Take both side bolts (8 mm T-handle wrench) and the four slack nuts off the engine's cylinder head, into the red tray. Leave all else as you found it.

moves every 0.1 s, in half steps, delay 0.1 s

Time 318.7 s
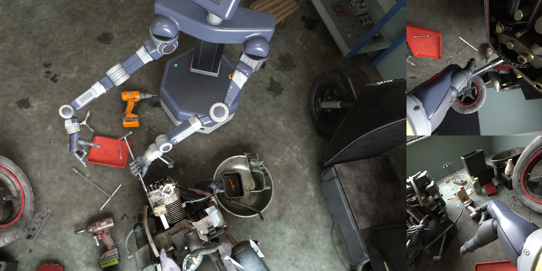C567 R399824348573558463453502412069t515488623i515601625m506544575r490540566l478539560e426792446 L447824322434490426528405488000t554400578i523453557m505455553r488458547l471458544e551779393

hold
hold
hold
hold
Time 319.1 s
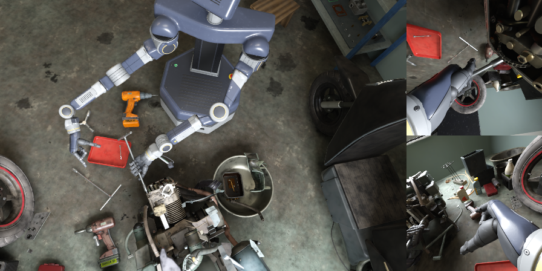C567 R399824348573558463453502412069t515488623i515601625m506544575r490540566l478539560e426792446 L447824322434490426528405488000t554400578i523453557m505455553r488458547l471458544e551779393

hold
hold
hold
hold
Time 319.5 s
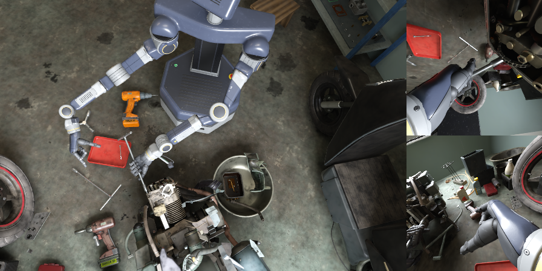C567 R399824348573558463453502412069t515488623i515601625m506544575r490540566l478539560e426792446 L447824322434490426528405488000t554400578i523453557m505455553r488458547l471458544e551779393

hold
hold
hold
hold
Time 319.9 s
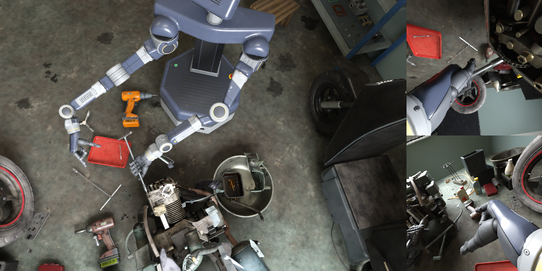C567 R399824348573558463453502412069t515488623i515601625m506544575r490540566l478539560e426792446 L447824322434490426528405488000t554400578i523453557m505455553r488458547l471458544e551779393

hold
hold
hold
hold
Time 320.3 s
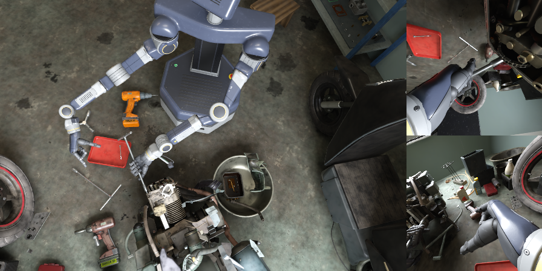C567 R399824348573558463453502412069t515488623i515601625m506544575r490540566l478539560e426792446 L447824322434490426528405488000t554400578i523453557m505455553r488458547l471458544e551779393

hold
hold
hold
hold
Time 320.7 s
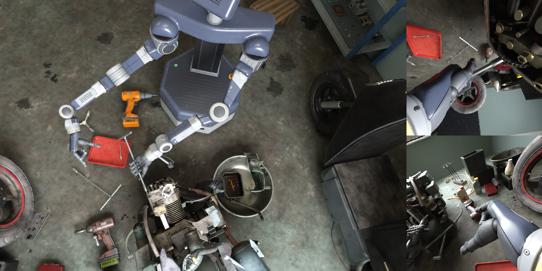C567 R399824348573558463453502412069t515488623i515601625m506544575r490540566l478539560e426792446 L447824322434490426528405488000t554400578i523453557m505455553r488458547l471458544e551779393

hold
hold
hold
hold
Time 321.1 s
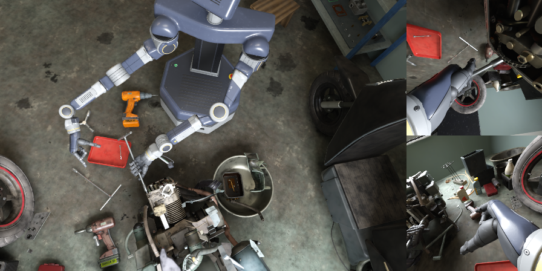C567 R399824348573558463453502412069t515488623i515601625m506544575r490540566l478539560e426792446 L447824322434490426528405488000t554400578i523453557m505455553r488458547l471458544e551779393

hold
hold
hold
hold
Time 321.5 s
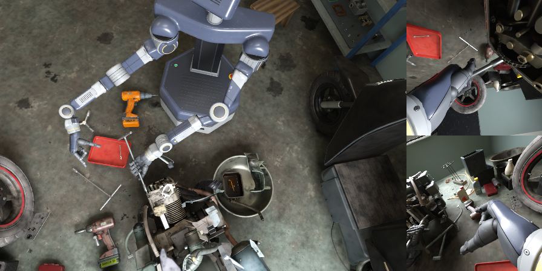C567 R399824348573558463453502412069t515488623i515601625m506544575r490540566l478539560e426792446 L447824322434490426528405488000t554400578i523453557m505455553r488458547l471458544e551779393

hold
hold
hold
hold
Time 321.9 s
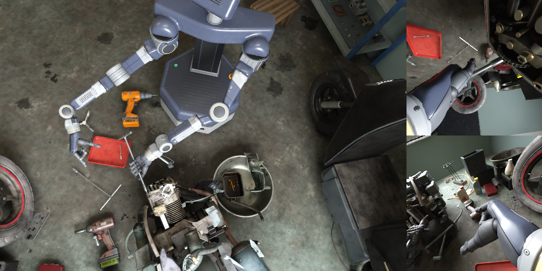C567 R399824348573558463453502412069t515488623i515601625m506544575r490540566l478539560e426792446 L447824322434490426528405488000t554400578i523453557m505455553r488458547l471458544e551779393

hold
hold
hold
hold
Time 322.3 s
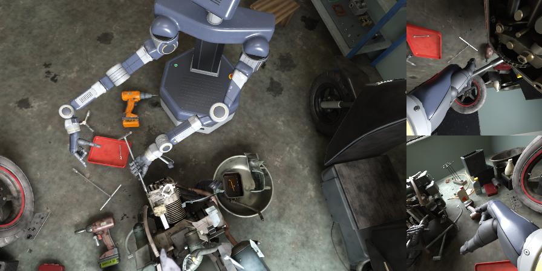C567 R399824348573558463453502412069t515488623i515601625m506544575r490540566l478539560e426792446 L447824322434490426528405488000t554400578i523453557m505455553r488458547l471458544e551779393

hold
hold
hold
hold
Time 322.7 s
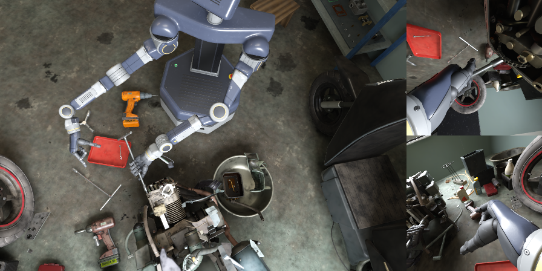C567 R399824348573558463453502412069t515488623i515601625m506544575r490540566l478539560e426792446 L447824322434490426528405488000t554400578i523453557m505455553r488458547l471458544e551779393

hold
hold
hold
L504496500
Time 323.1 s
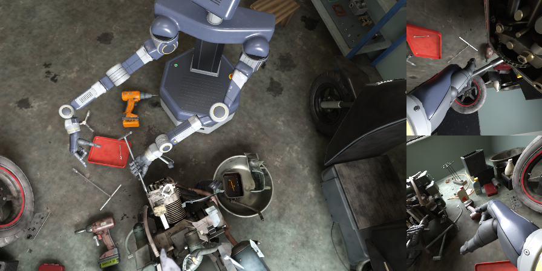C567 R399824348573558463453502412069t515488623i515601625m506544575r490540566l478539560e426792446 L447824322434490426528405488000t554400578i523453557m505455553r488458547l471458544e551779393

L504496498
L506494497506500501500
L506490497512500503500
L507488495513500506500
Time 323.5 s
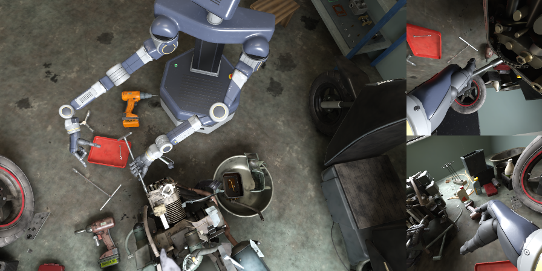C567 R398824348573558463453502412069t515488623i515601625m506544575r490540566l478539560e426792446 L447824321434490426528405487000t554400578i523453557m505455553r488458547l471458544e551779393

L504488496513500506500
L506490497513500506500
L506490497511500505500
L506494499508500503500
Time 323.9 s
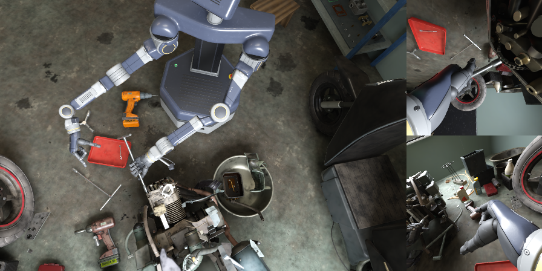C567 R398824348573558463453502412069t515488623i515601625m506544575r490540566l478539560e426792446 L448822320434494425533408478000t554400578i523453556m505455553r488458547l471458544e551779392

L504496500
hold
hold
hold
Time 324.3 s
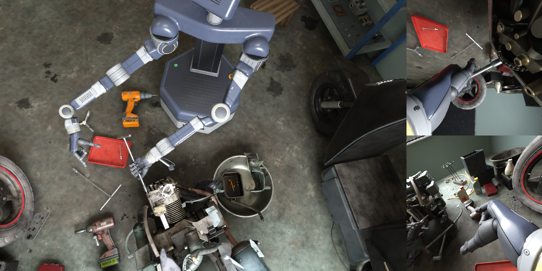C567 R399824348573558463453502412069t515488623i515601625m506544575r490540566l478539560e426792446 L448822319434495425534409476000t554400578i523453556m505455553r488458547l471458544e551779393

hold
hold
hold
hold
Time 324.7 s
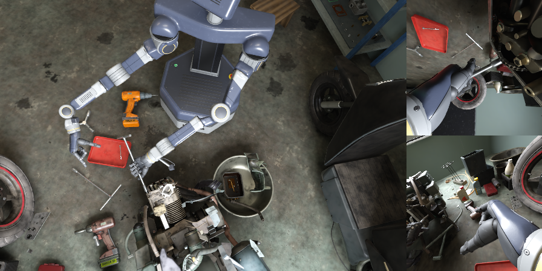C567 R399824348573558463453502412069t515488623i515601625m506544575r490540566l478539560e426792446 L448822319434495425534409476000t554400578i523453556m505455553r488458547l471458544e551779393

hold
hold
hold
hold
